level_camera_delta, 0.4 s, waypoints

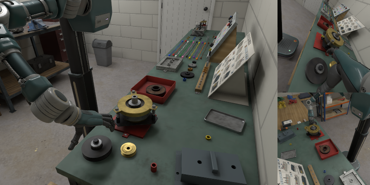R -175 465 489, 0 100 0, 69 0 73, 96, tips 14 -33 110, 22 124 111, 4 126 111, -14 119 111, -29 103 101. Base. Camera 534, -1 51 86, 100 2 0

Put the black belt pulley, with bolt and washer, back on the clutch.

R500511500t502502501i500501499m500499501r501507498l500517489 B500500500
